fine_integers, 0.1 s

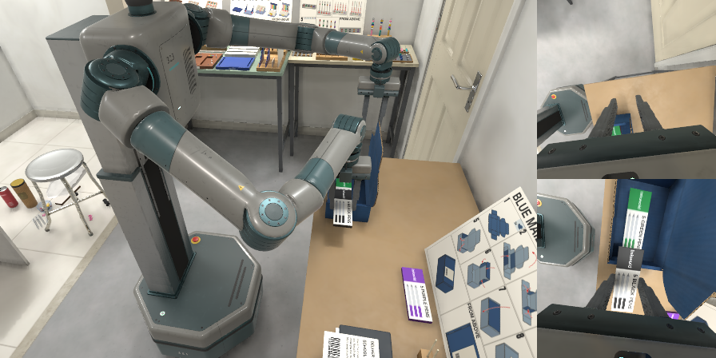R 598 -82 878, 5 0 -100, 100 1 5, 52. L 685 278 956, 0 4 -100, 100 0 0, 44. Base. Camera 540 -838 1590, -16 75 -64, 98 18 -4
59808,-8201,87791,21880,22073,543,5230,68488,27776,95590,-22030,-21996,-446,4357,0,0,0

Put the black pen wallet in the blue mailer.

59985,-1420,87888,21861,22082,621,4389,68482,27792,95594,-22033,-21997,-448,4357,1,-2,0
